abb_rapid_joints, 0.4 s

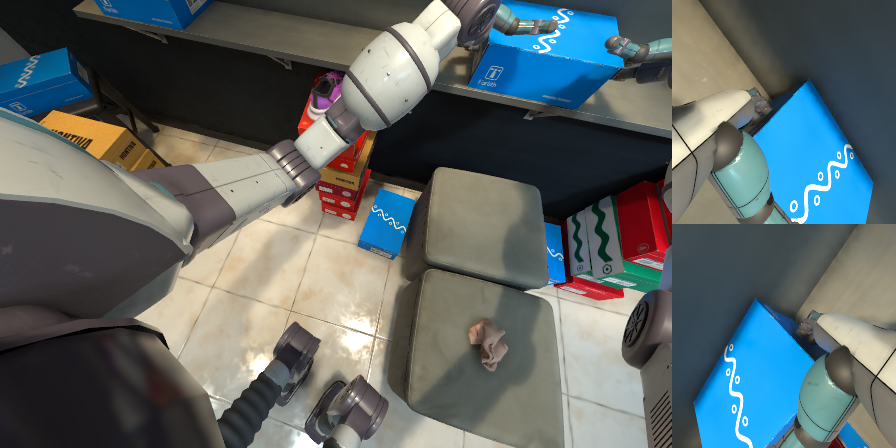R joints 92 17 -24 60 68 -65 68, 1034 -75 867, 3 96 -27, 81 -18 -56, 119, tips 22 -44 130, 30 158 131, 6 160 131. L joints 76 15 -21 93 19 -70 120, 985 95 871, 62 -73 -28, -52 -66 55, 119, tips 21 44 130, 28 -156 132, 4 -157 132. Torso joints 282. Base. Head 37 65. Camera 225 36 1208, 34 26 -91, 61 -79 0
T_ROB_R: MoveAbsJ [92.0,17.1,-23.9,60.0,67.7,-65.3,67.6], vmax, fine, tool0;
T_ROB_R: g_MoveTo 119.0;
T_ROB_R: Set_thumb [21.5,-44.0,130.2];
T_ROB_R: Set_index [30.0,158.4,130.5];
T_ROB_R: Set_middle [6.2,159.8,131.0];
T_ROB_L: MoveAbsJ [76.2,15.1,-20.8,93.0,19.1,-69.6,119.9], vmax, fine, tool0;
T_ROB_L: g_MoveTo 119.0;
T_ROB_L: Set_thumb [21.1,44.3,130.1];
T_ROB_L: Set_index [28.2,-156.2,132.0];
T_ROB_L: Set_middle [4.4,-157.4,132.3];
Set_torso [281.6];
Set_base [0.0,0.0,0.0];
Set_head [37.4,65.1];

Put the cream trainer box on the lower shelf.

T_ROB_R: MoveAbsJ [92.5,14.7,-22.9,55.1,72.9,-66.4,61.6], vmax, fine, tool0;
T_ROB_R: Set_thumb [21.9,-44.2,129.9];
T_ROB_R: Set_index [30.5,153.0,135.9];
T_ROB_R: Set_middle [8.0,129.3,142.9];
T_ROB_L: MoveAbsJ [75.6,14.7,-20.3,90.1,25.6,-63.3,115.3], vmax, fine, tool0;
T_ROB_L: Set_thumb [21.2,44.2,130.2];
T_ROB_L: Set_index [30.2,-152.7,135.3];
T_ROB_L: Set_middle [8.9,-132.4,142.3];
Set_base [-0.2,-0.1,0.0];
